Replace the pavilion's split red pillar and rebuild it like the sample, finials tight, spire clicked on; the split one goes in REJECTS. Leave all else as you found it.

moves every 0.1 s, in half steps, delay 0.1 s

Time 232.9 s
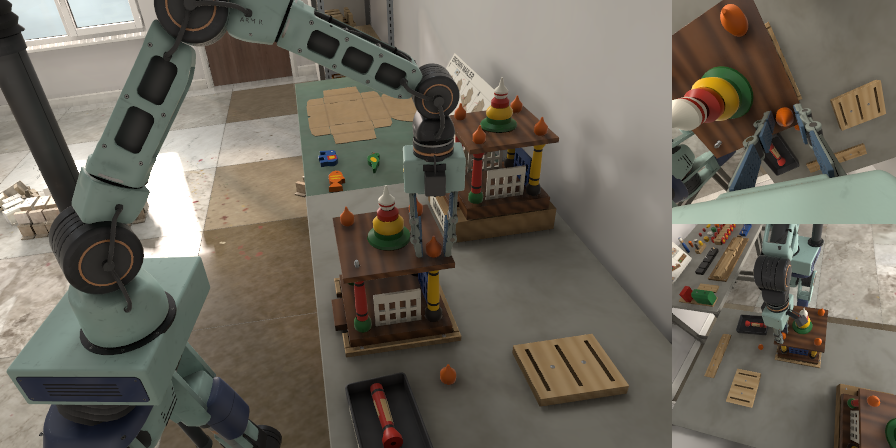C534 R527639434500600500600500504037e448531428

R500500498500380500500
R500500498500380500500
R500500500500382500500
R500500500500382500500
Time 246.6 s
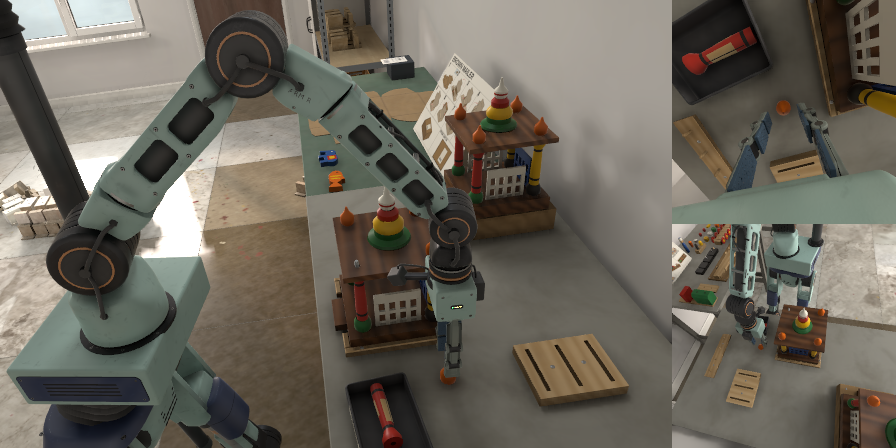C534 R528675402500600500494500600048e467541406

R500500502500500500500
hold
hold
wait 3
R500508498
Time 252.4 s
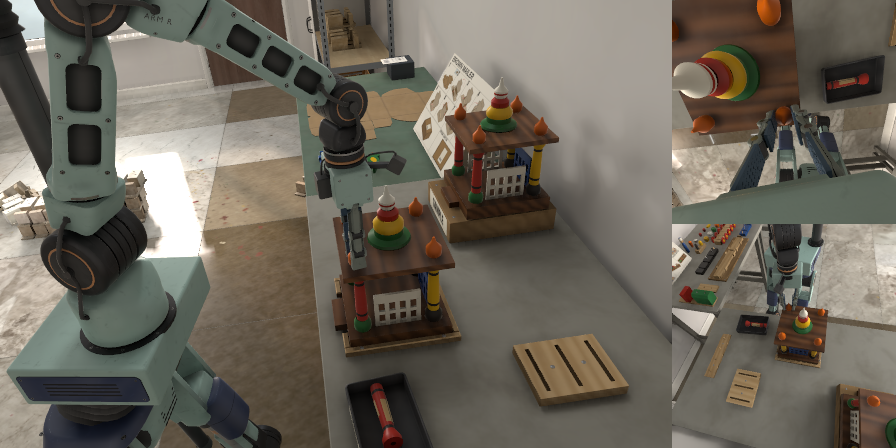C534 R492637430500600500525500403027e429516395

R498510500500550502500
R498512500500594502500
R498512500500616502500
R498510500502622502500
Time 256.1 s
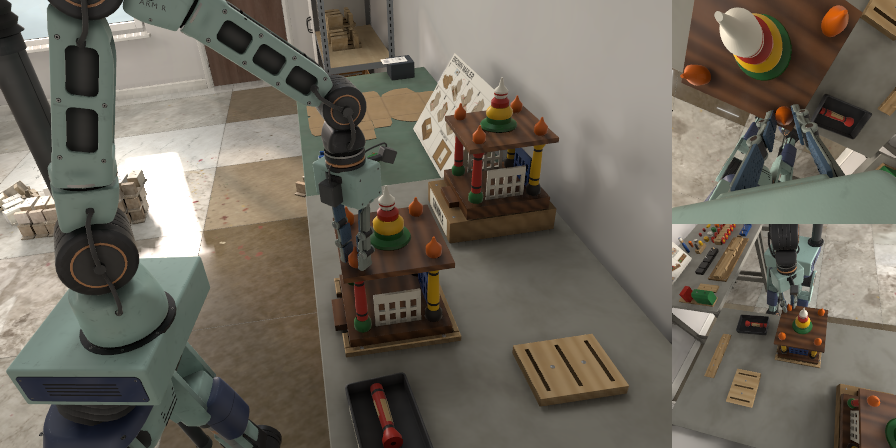C534 R492638430500600501581501442033e425515409

R500502500500382498500
R500498500500382498500
R500498500500382500500
R500500498500380500500
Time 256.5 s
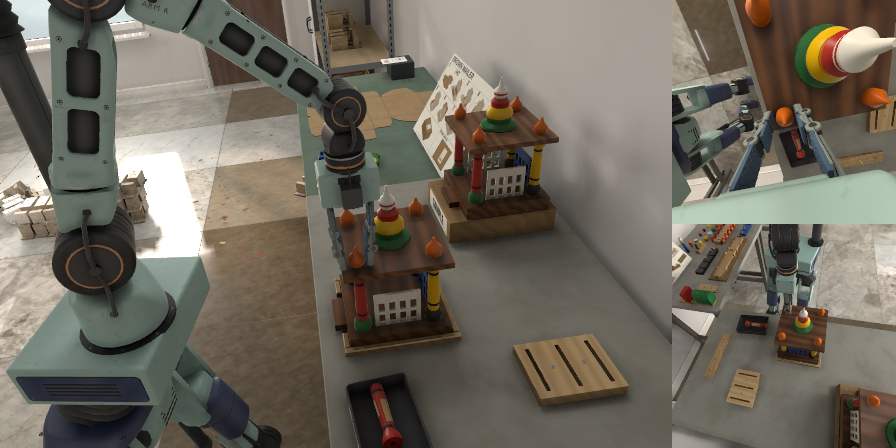C534 R492639430500600501596500526036e426515407

R500500500500380498500
R500500500500380498500
R500500500498382500500
R500500500498380500500
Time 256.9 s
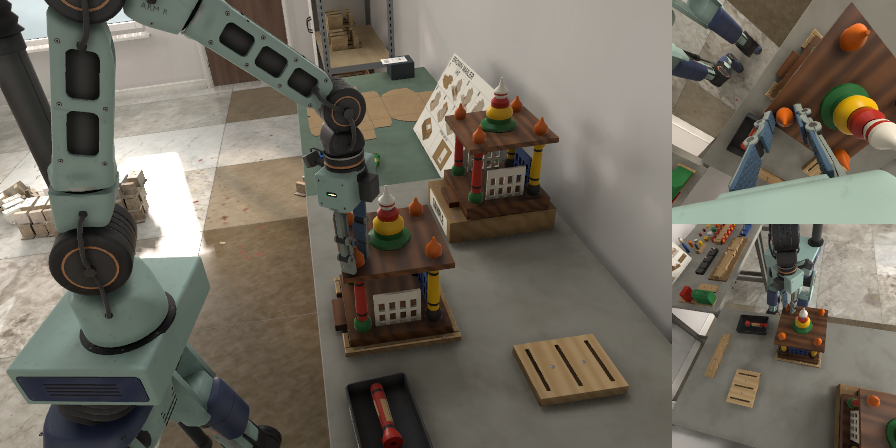C534 R492639430500600501539499592036e426515405

R500500500500382500500
R500500500500382500500
R500500500500382500500
R500500500500382500500
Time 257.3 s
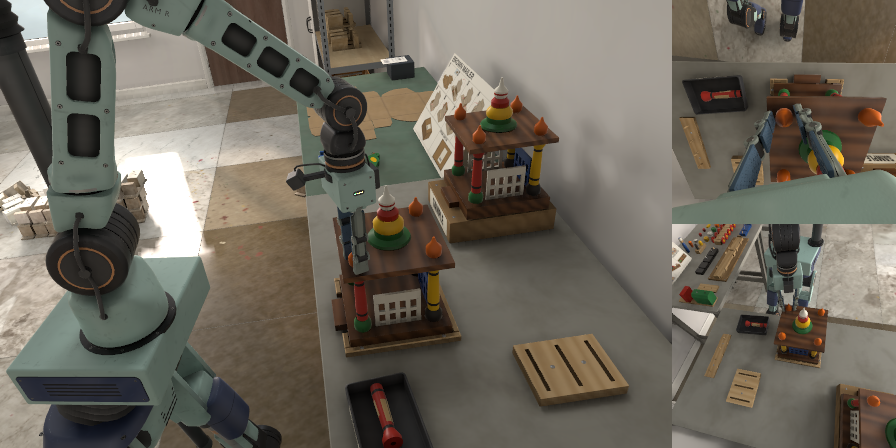C534 R492639430500600500453500588036e427515403

R500500500500380500500
R500500500500380500500
R500500500500382500500
R500500502500382498500
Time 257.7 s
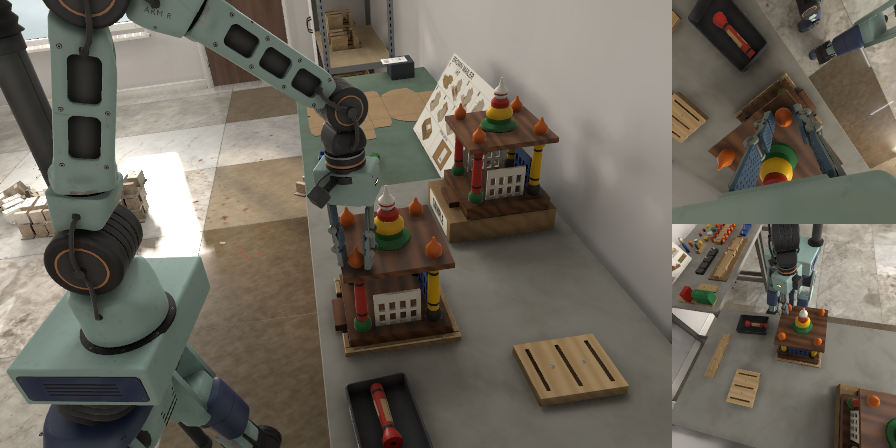C534 R492639430500600501402499517036e428515401

R500500502500380498500
R500500500500382500500
R500500500500382500500
R500500500500380500500
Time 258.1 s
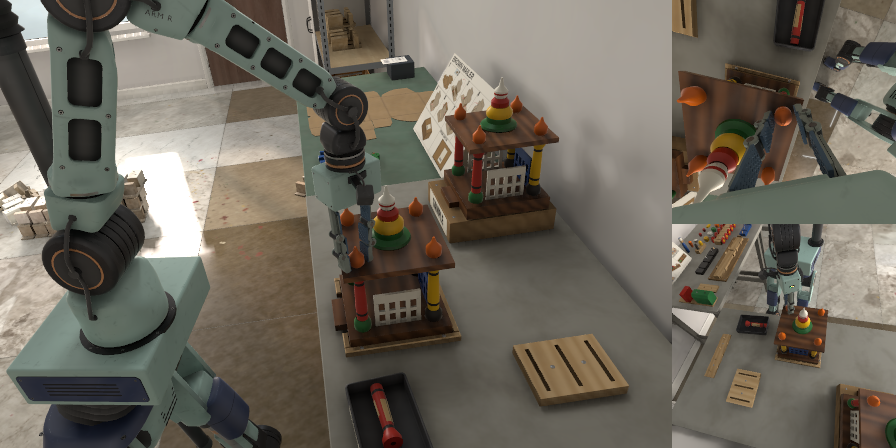C534 R492639430500600501425500434036e429515399

R500500500498380500500
R500500500500382500500
R500500500500390500487
R500500498500434500500
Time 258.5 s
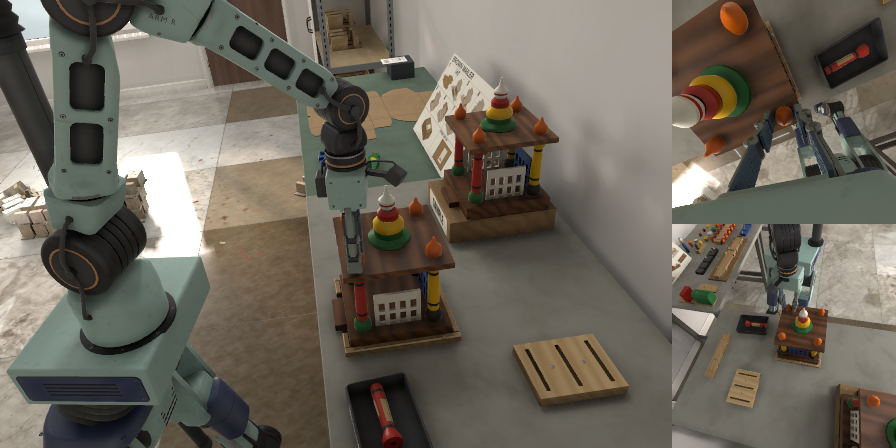C534 R492638430500600501504501400036e430516396

R500500500500490500500
R500500500500552500500
R500500500500596500500
R500500500500614500494
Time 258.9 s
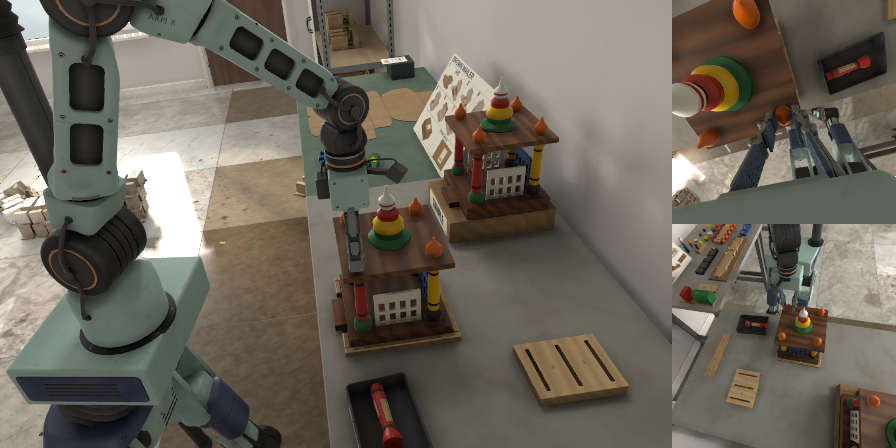C534 R492638430500600500496500400027e430516396

R500500500500620500500
R500500500500618500500
R500500498500620500500
R500500498500618500500
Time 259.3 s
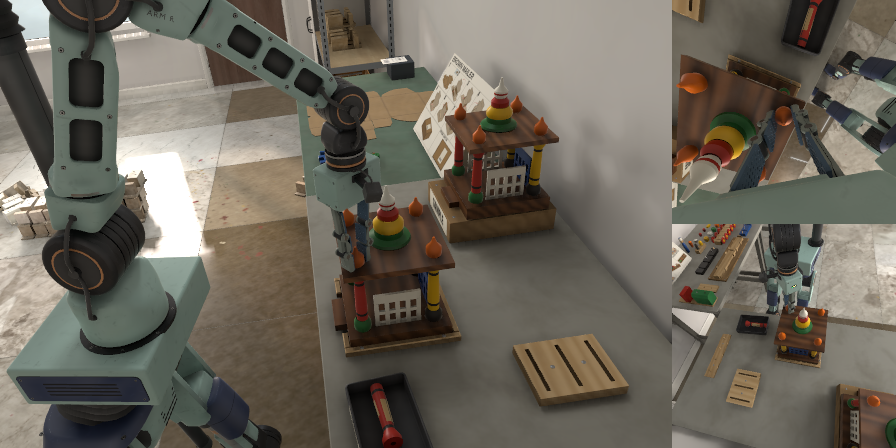C534 R492639430500600500420500440027e429515399

R500500498500620500500
R500500498500618500500
R498500498500618500500
R498500498500618500500
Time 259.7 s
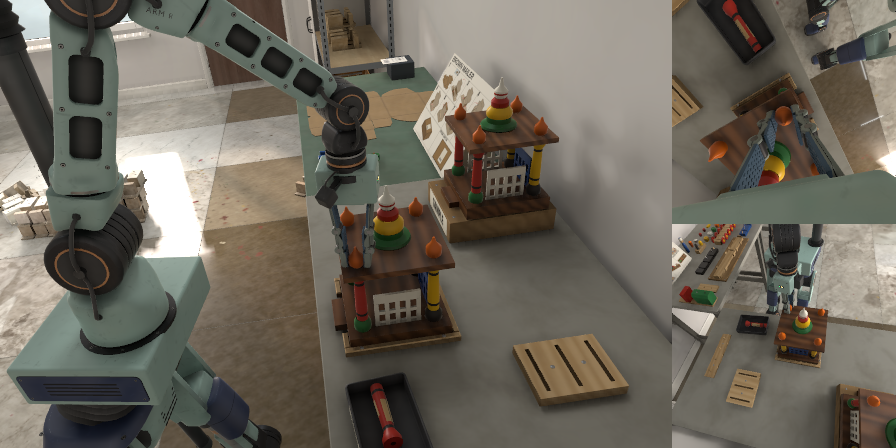C534 R492639430500600500403500525027e428515401

R498500498500620500500
R498500498500618500500
R498500498500618500500
R496500499500618502500
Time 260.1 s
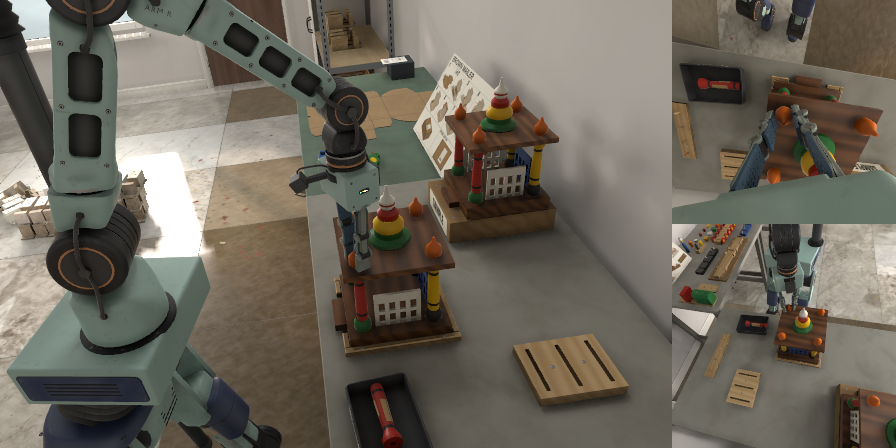C534 R493639430500600500459500591027e427515403

R496500499500618502500
R496500501500616500500
R496500501502618500500
R496500501502618502500
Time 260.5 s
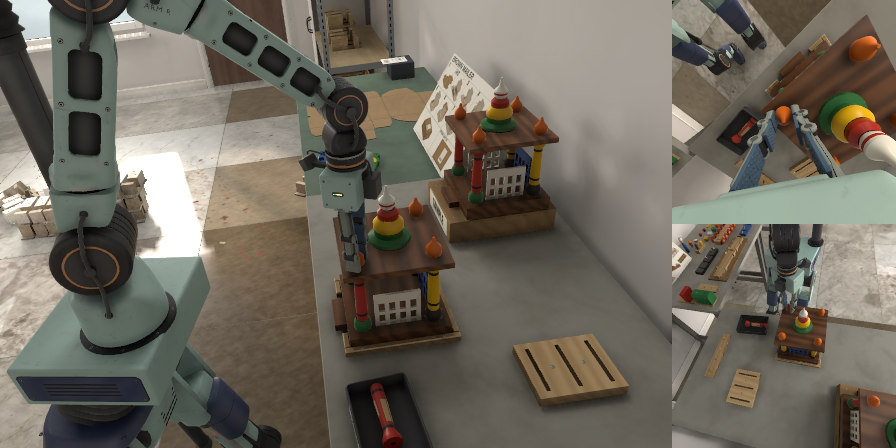C534 R493639430500600500545500589027e427515405

R496500501502618502500
R496500503500618500500
R498500502500618500500
R498500502502618500500
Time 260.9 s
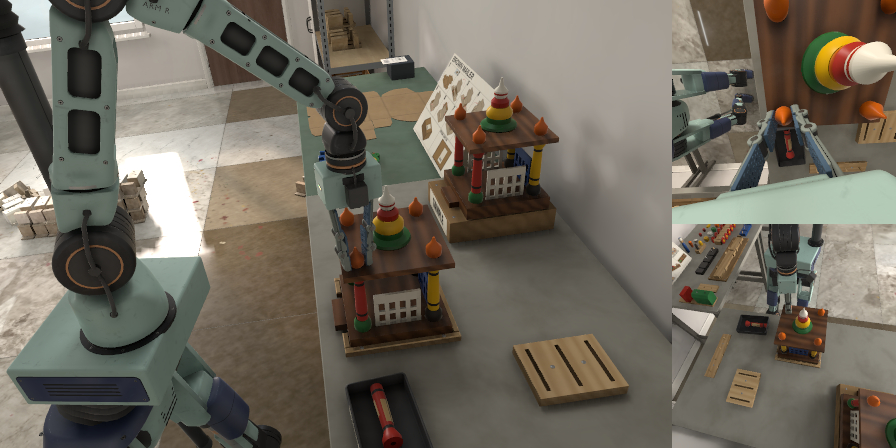C534 R492639430500600500598500520027e426515407

R498500502502618500500
R498500502502618502500
R500500502502610502500
R500500502500570500500
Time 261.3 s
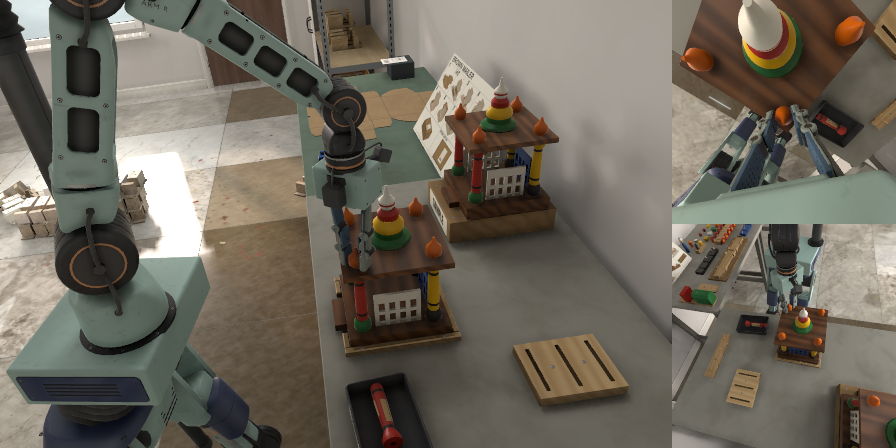C534 R492639430500600500578500437027e425515409

R500500502500526500500
hold
hold
R500498502500450500510
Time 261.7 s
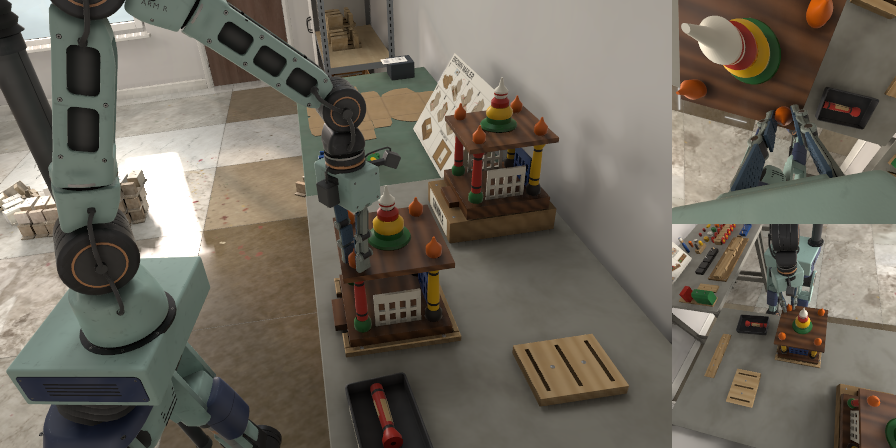C534 R492639430500600500563500422027e425515409

R500498502500400500509
R500500500500380500500
R502502498500380500500
R500500500500380500500
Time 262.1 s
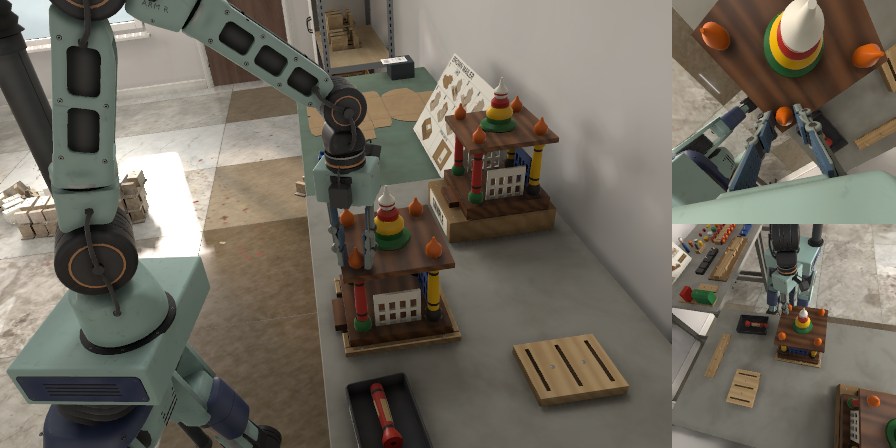C534 R492639430500600500598500482036e426515408

R500500500500380500500
R500500500500382498500
R500500500500380500500
R498500500500380500500
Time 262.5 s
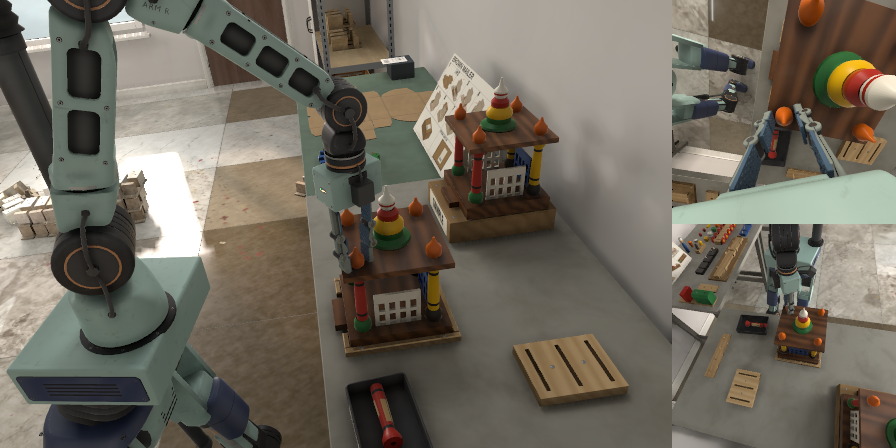C534 R492639430500600500576500566036e426515406

R500500500500380500500
R500500500500380500500
R500500500500382500500
R500500500500382500500
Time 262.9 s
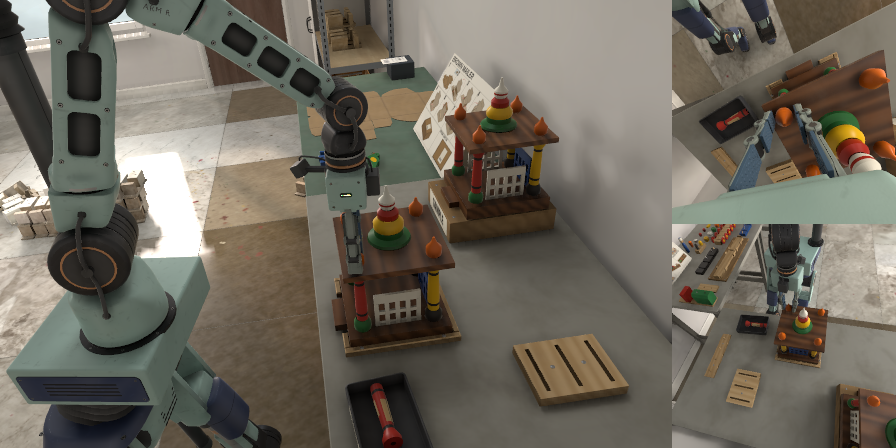C534 R492639430500600501495499600036e427515404

R500500500500382498500
R500500500500382498500
R500500500500382500500
R500500500498382500500
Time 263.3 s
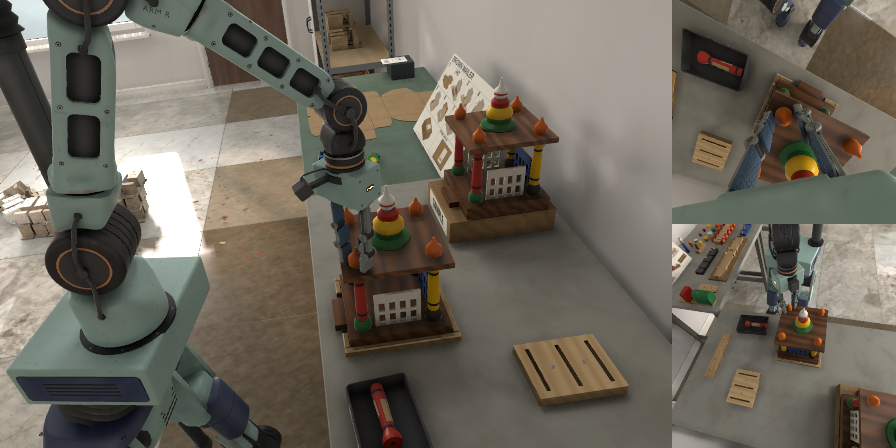C534 R492639430500600501419500558036e427515402

R500500500500382500500
R498500500500382500500
R500500500500380500500
R500502500500382500500
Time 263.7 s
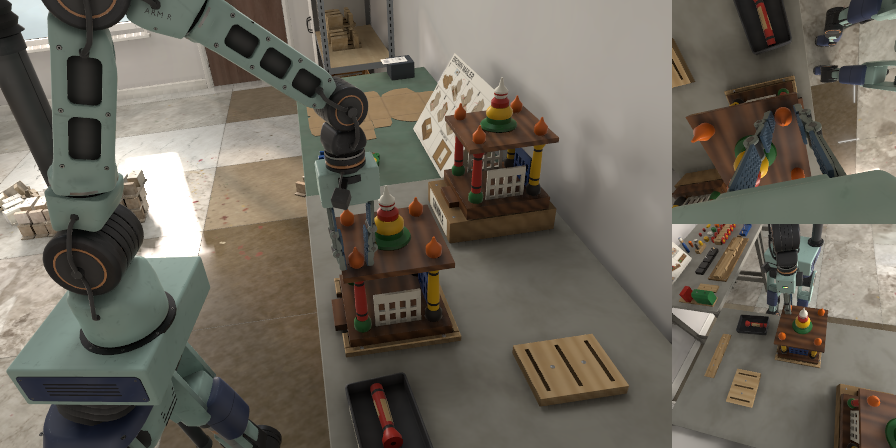C534 R492639430500600501404500473036e428515400

R500502500500382500500
R500500500500382498500
R500500500500382498500
R500500500500380500500
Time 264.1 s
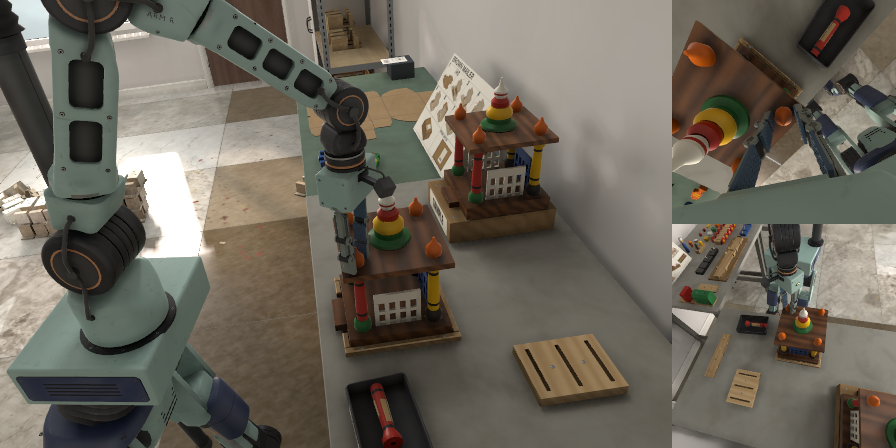C534 R492639430500600501461501408036e429515398

R500500500500390500487
R500500500500436500500
R500500500500492500500
R500500500500552500500
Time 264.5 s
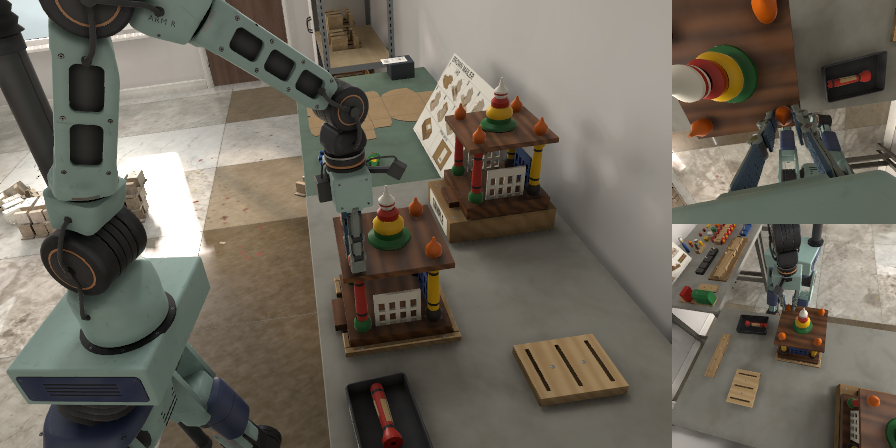C534 R492639430500600501522501402027e430516395

R500500500500596500500
R500500500500616500494
R500500500500620500500
R500500500500620500500
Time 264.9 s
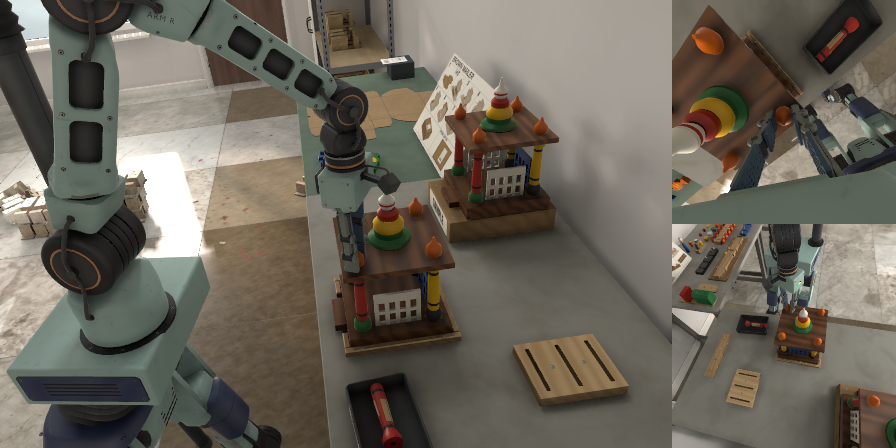C534 R492639430500600500454500411027e430516397

R500500498500618500500
R500500498500618500500
R500500498502620500500
R500500498502620500500
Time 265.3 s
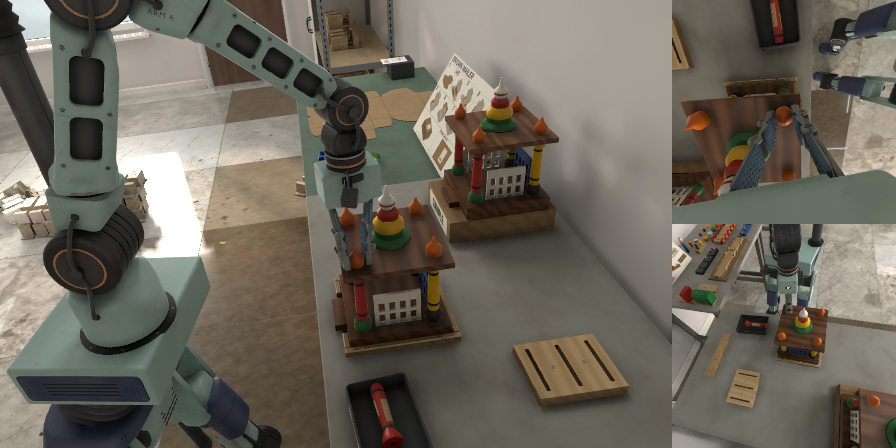C534 R492639430500600500402500481027e429515400

R498500498500618500500
R498500498500616502500
R498500498500618502500
R498500498500618502500
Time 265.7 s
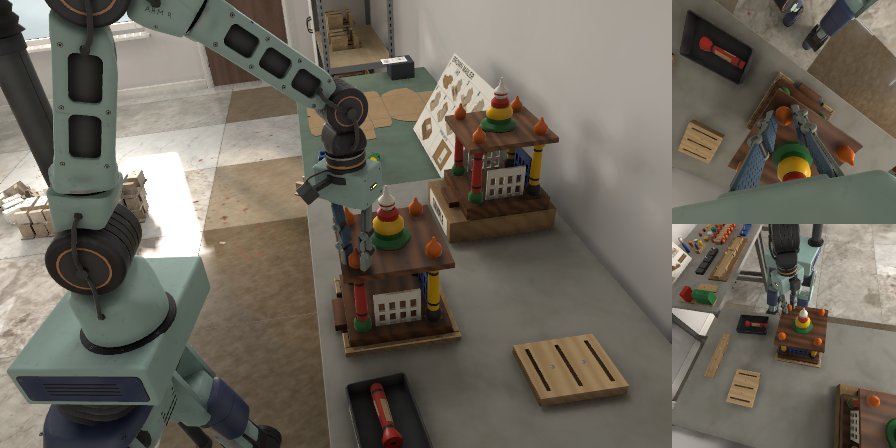C534 R493639430500600501424500564027e428515402

R496500499500618502500
R496500499500616502500
R496500499500618502500
R496500499502618502500
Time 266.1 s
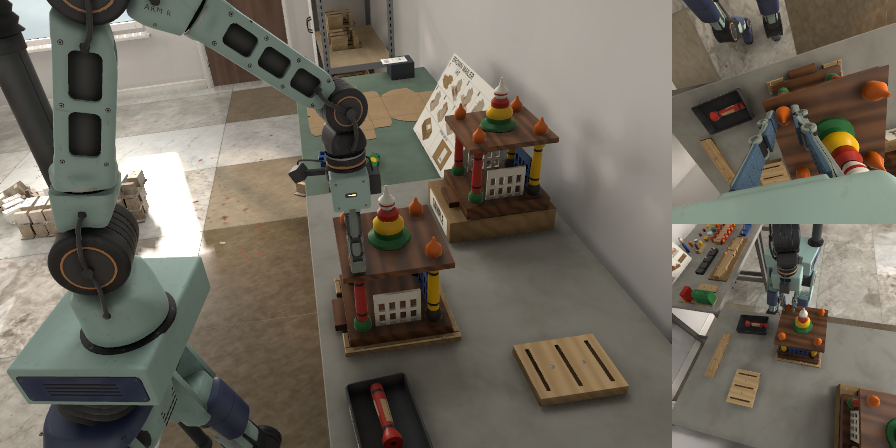C534 R493639430501600500503500600027e427515404

R496500501502618502500
R496500501500620502500
R496498501500618502500
R496498501500618502500
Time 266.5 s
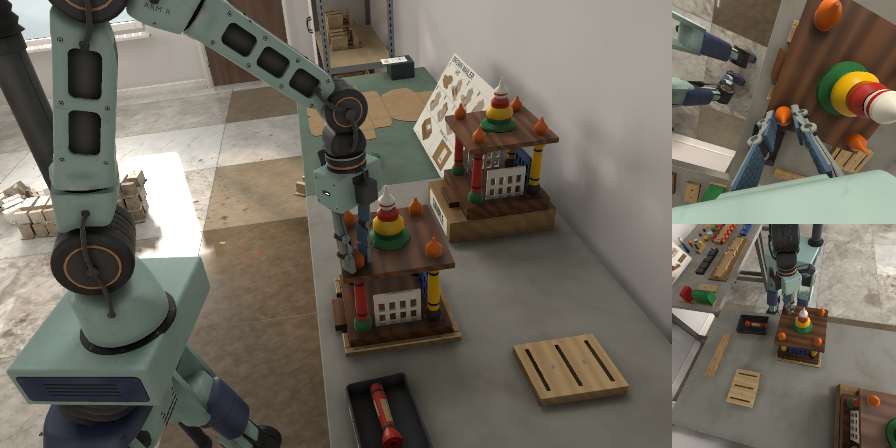C534 R493639430500600500579500561027e427515406

R498498502502620502500
R498498502502618502500
R498498502500618502500
R498498502500618502500
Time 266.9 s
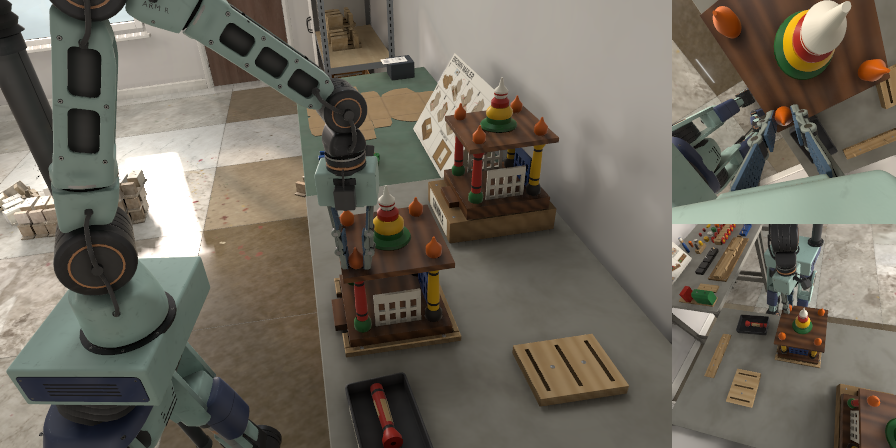C534 R492639430500600501597500476027e426515408

R500498502500610500500
R500498502500570500500
hold
hold
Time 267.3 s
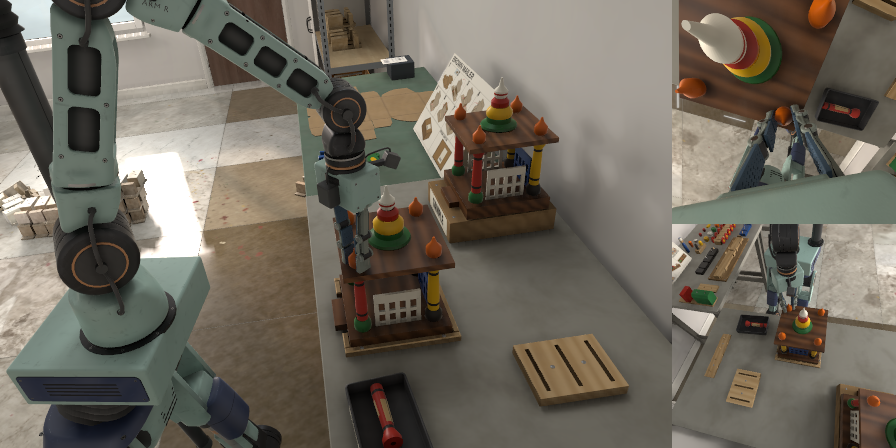C534 R492639430500600500563500423027e425515410

hold
R500498502500450500510
R500498502500400500509
R500500500500382500500
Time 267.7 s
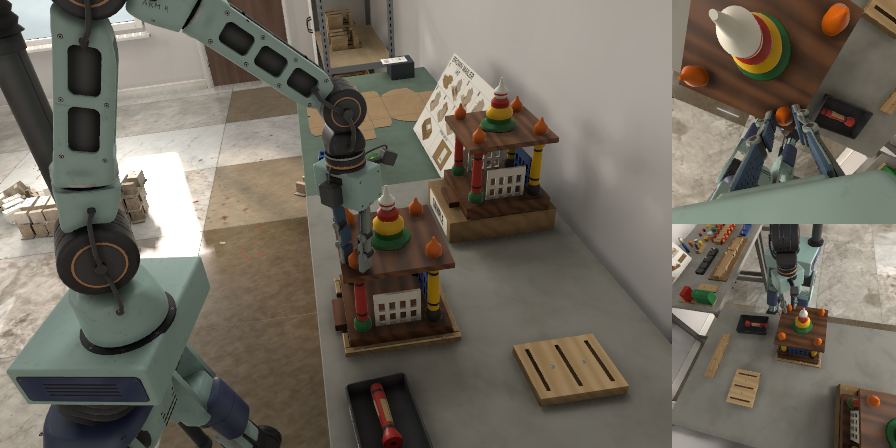C534 R492639430500600500581500441035e425515409

R500502498500382500500
R500500498500380500500
R500500500500380500500
R500500500500380500500
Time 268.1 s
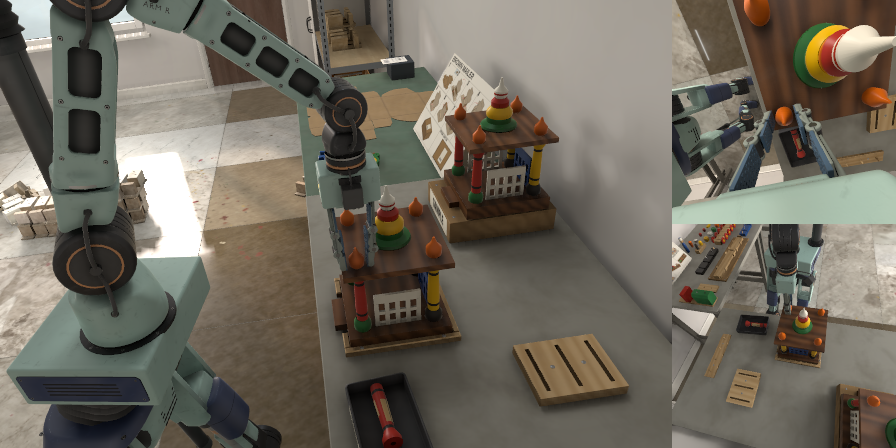C534 R492639430500600500597500526036e426515407

R500500500500380500500
R500500500500380500500
R500500500500380500500
R500500500500380500500
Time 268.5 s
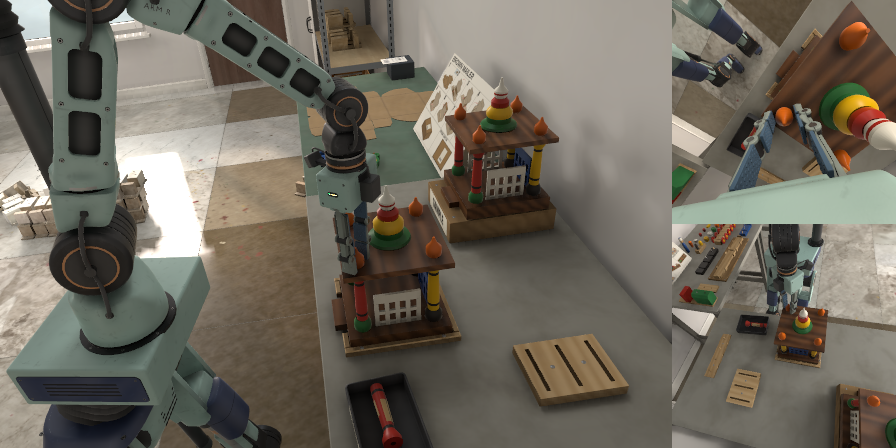C534 R492639430500600500539500592036e427515405

R500500500500382498500
R500500500500382498500
R498500500500380500500
R500500500500380500500
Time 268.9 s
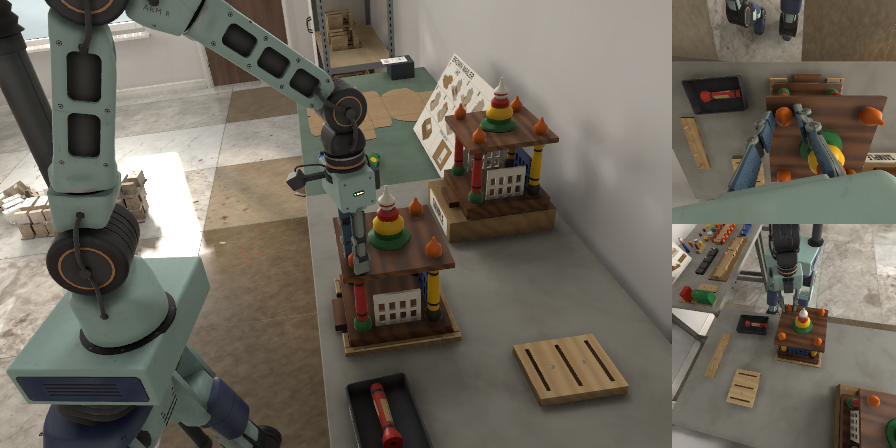C534 R492639430500600500453500588036e427515403

R500500500500382500500
R500500500498380500500
R500500500498380500500
R500502500500382500500
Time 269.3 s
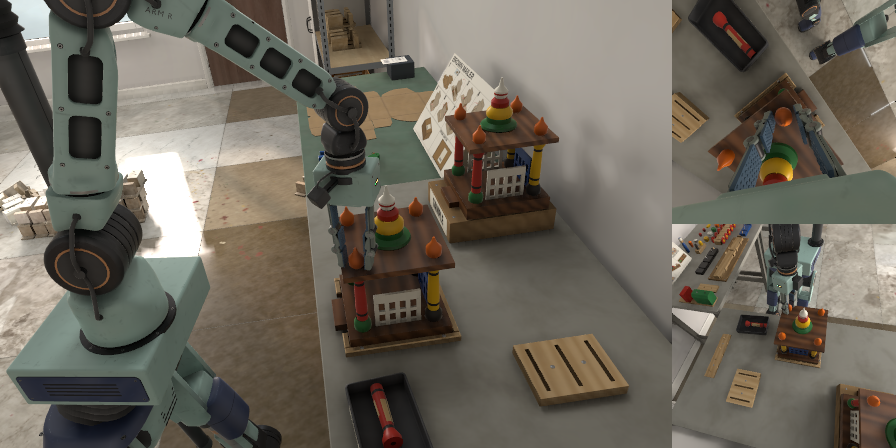C534 R492639430500600500402500518036e428515401

R500502500500380500500
R500500500500382500500
R500500500500382500500
R500500500500380500500
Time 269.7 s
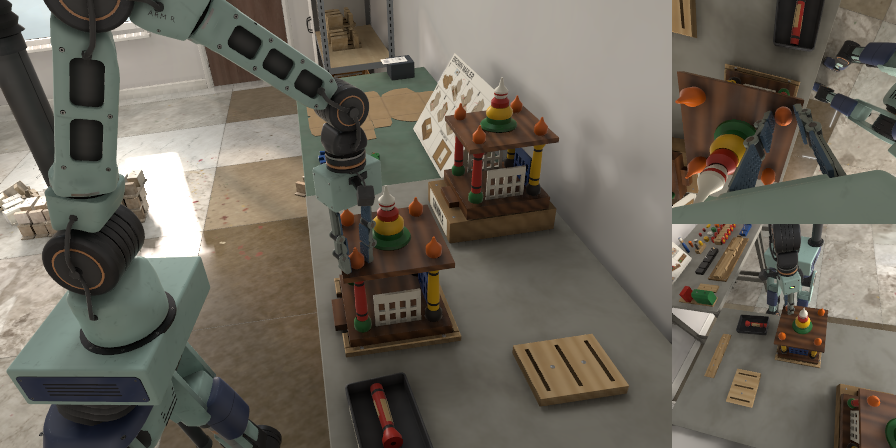C534 R492639430500600500425500434036e429515399

R500500500500380500500
R500500500500380500500
R500500500500390500487
R500500500500436500500
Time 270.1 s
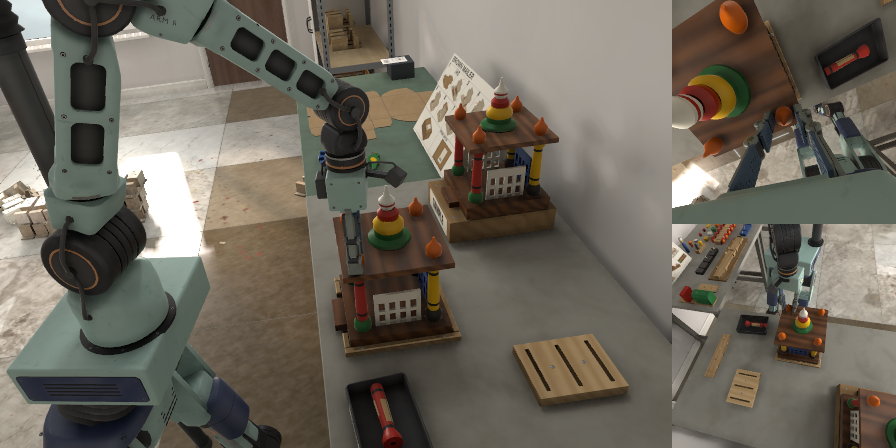C534 R492639430500600500505500400036e431516396

R498500500500490500500
R498500500502550500500
R498500500502596500500
R500500500500616500493
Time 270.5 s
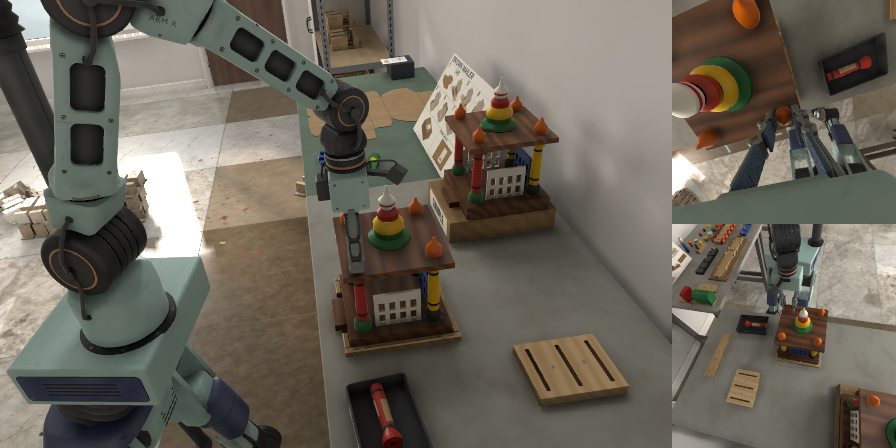C534 R492639430500600501496501400027e430516396

R500500500500618500504
R500500500500618500500
R500500500500618502500
R500500498500618502500
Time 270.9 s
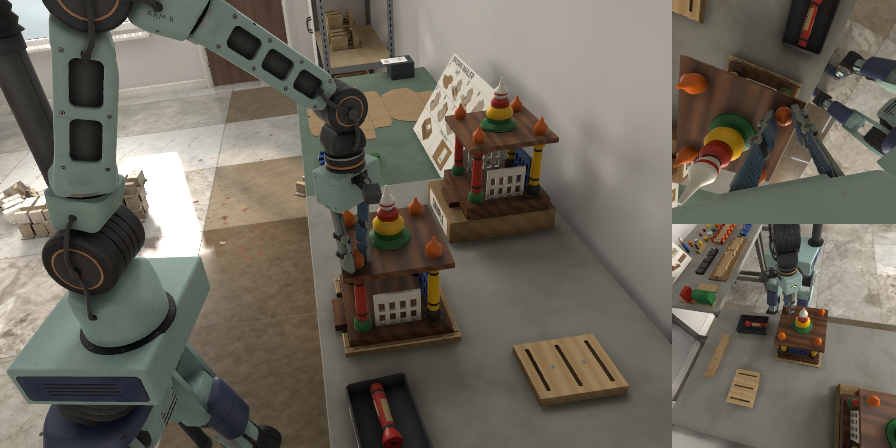C534 R492639430500600500420500440027e429515399

R498500498500618500500
R498500498500620500500
R498500498500620502500
R498500498500618502500
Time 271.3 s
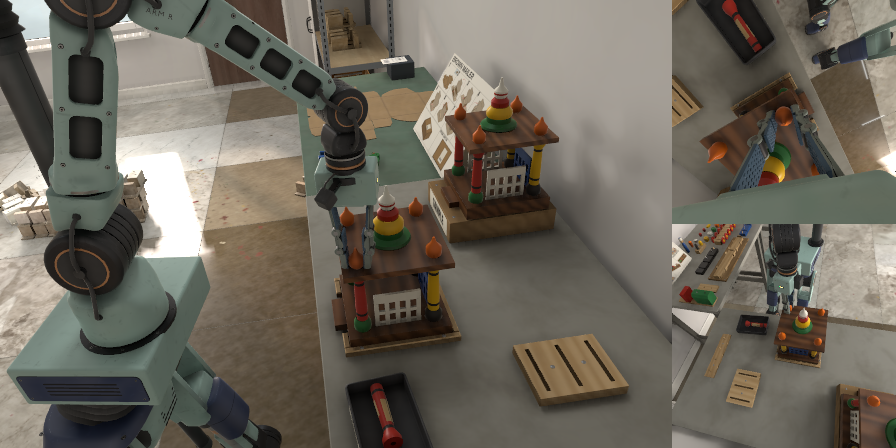C534 R492639430500600501403500525027e428515401

R498500498500618502500
R498500498500618502500
R498500498500620502500
R498500498500618502500
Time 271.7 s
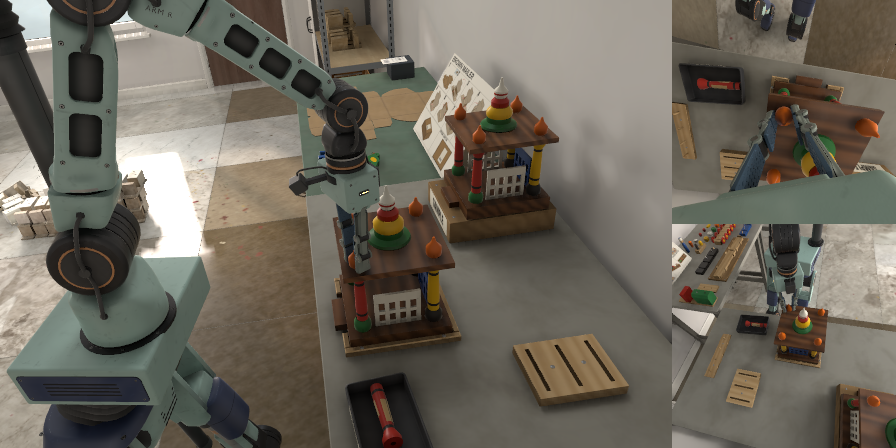C534 R493639430500600500459500591027e428515403

R496500499500618502500
R496500501502618502500
R496500501502618502500
R498500500502618502500
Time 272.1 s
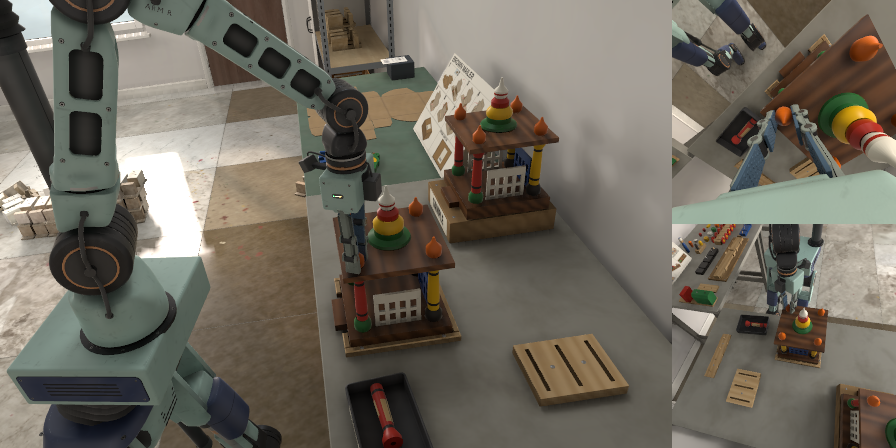C534 R493639430500600500546500589027e427515405

R498498500500618500500
R498498500500618500500
R498498500500618500500
R498498500502618502500
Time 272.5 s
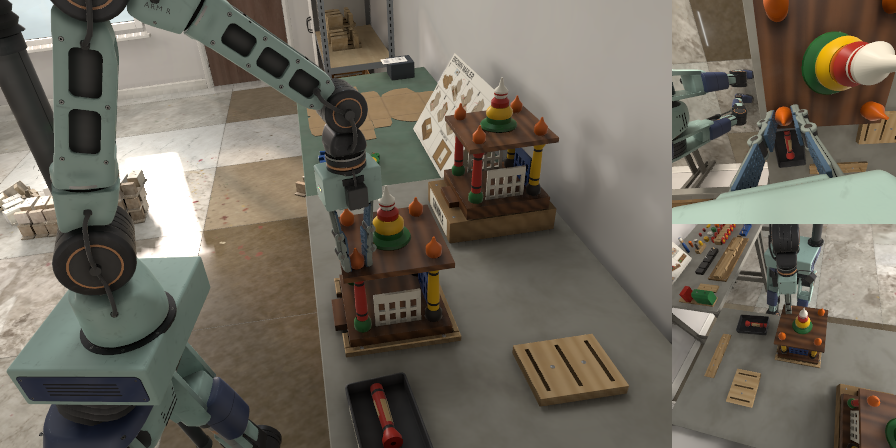C534 R492640430500600500598500521027e426515407

R498500500502620502500
R498500500500618500500
R498500498498612500500
R498498500500570502500
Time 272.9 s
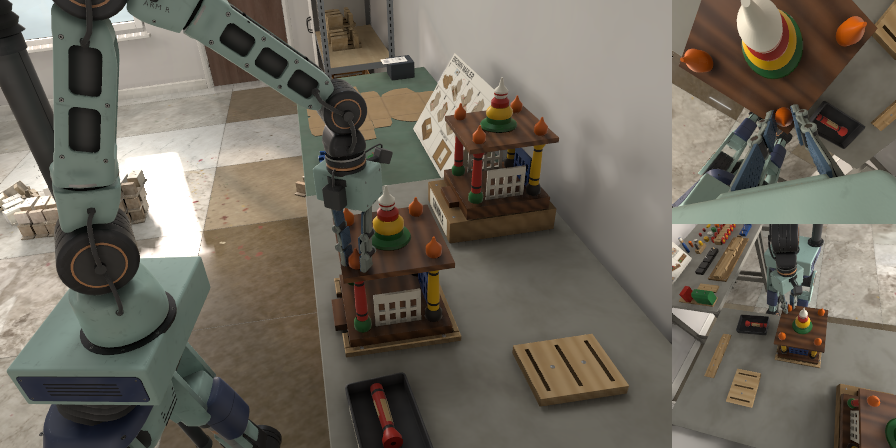C534 R492640430500600500578500438027e426515409

R500498500500526502500
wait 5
R500496500
hold
hold
R500496500500528500500
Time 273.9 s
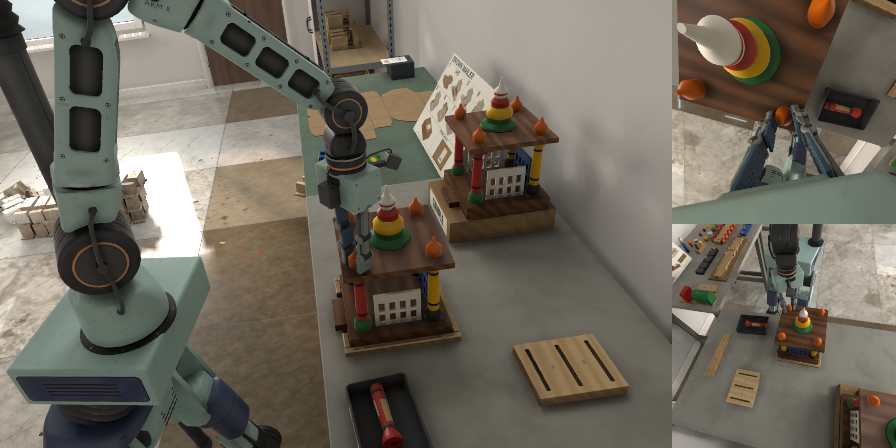C534 R492640430499600500564501423027e426515410

R500496500500550500500
R500496500500538500500
hold
hold
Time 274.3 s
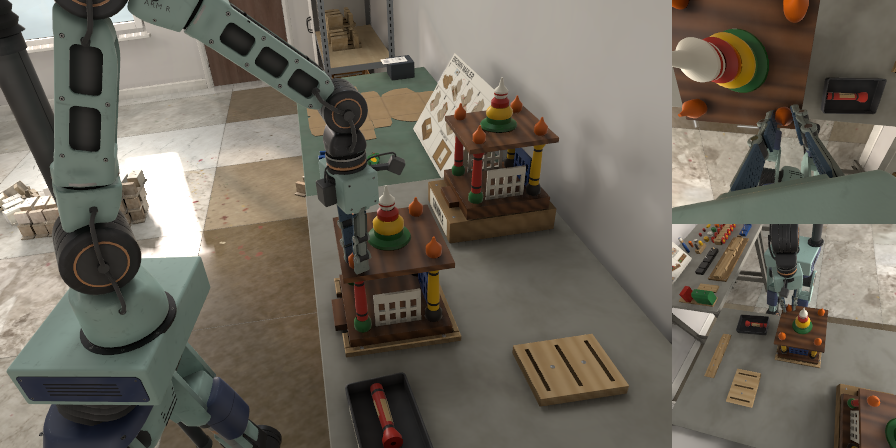C534 R492640430499600500544501410027e426515410

hold
hold
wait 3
R498496498500500500510
hold
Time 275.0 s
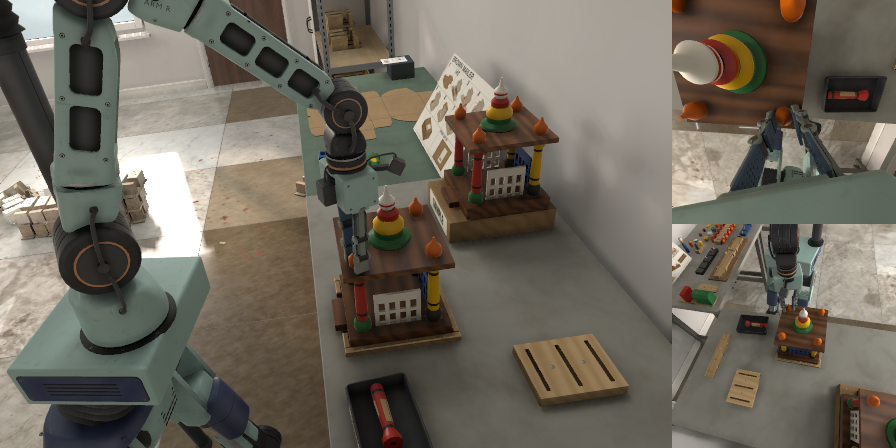C534 R492640430500600500543501410027e426515410

hold
hold
R500494502
R500478500
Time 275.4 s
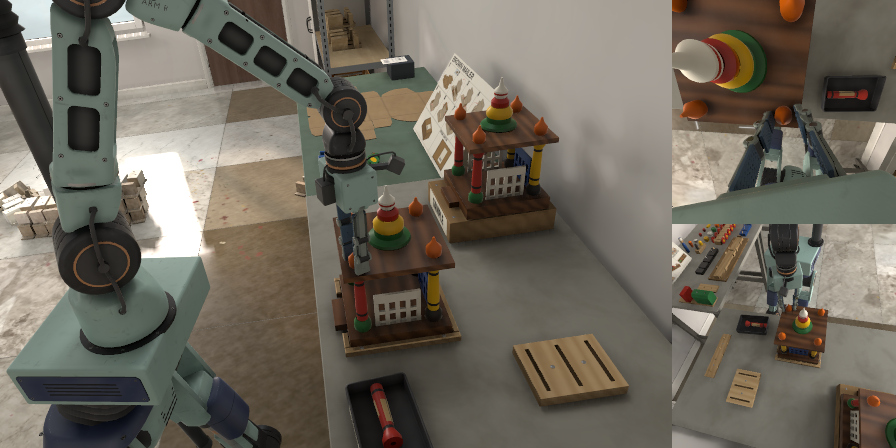C534 R492639430499600500543501410037e425515410

R500458500500490500500
R500438500500468500500
R503418495500442500538
R508406487500418500500
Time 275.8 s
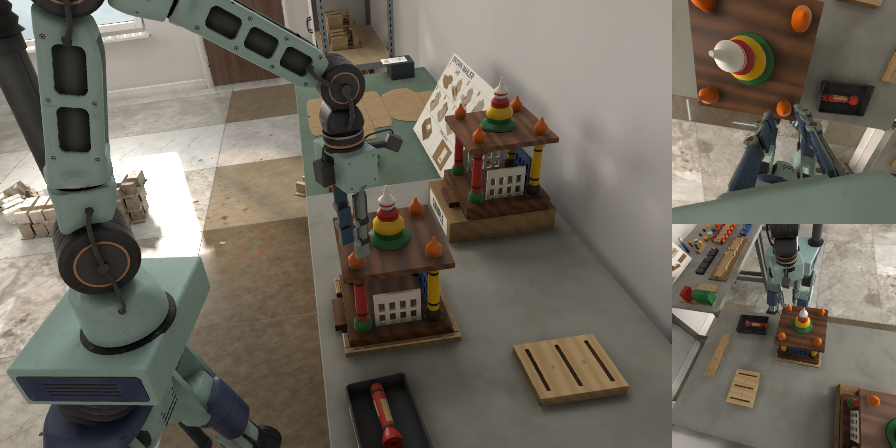C534 R492628430500600500558500418037e421514407

R523418466500402500500
R546450441500398500500
R562478424500402500500
R567494417500410500500
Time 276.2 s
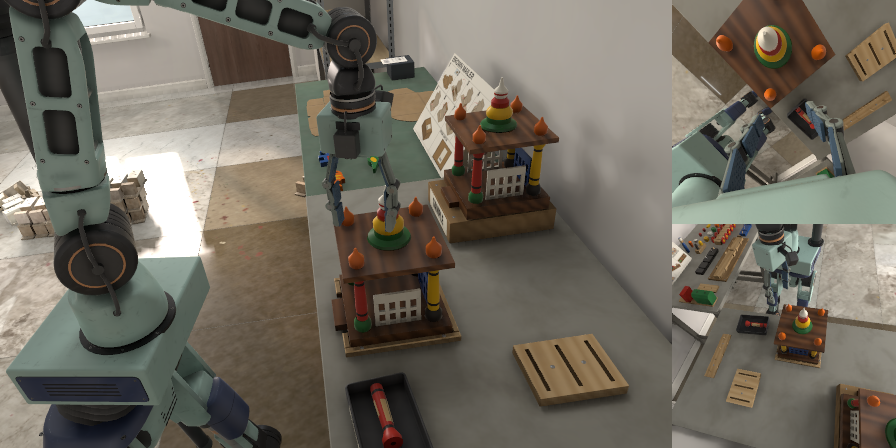C534 R499613420500600501597500477075e417512403

R556500429498426500500
R539502450498450498500
R521502475500472498500
R507500491
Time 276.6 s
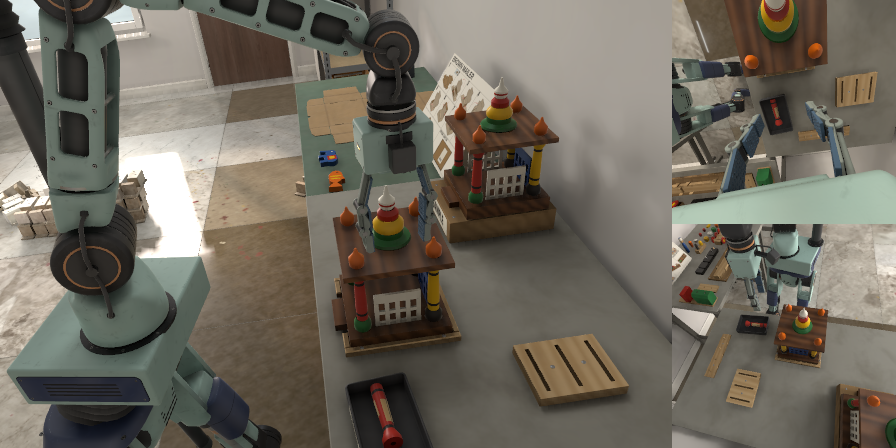C534 R510613407500600501597500524075e426515403

hold
hold
hold
hold
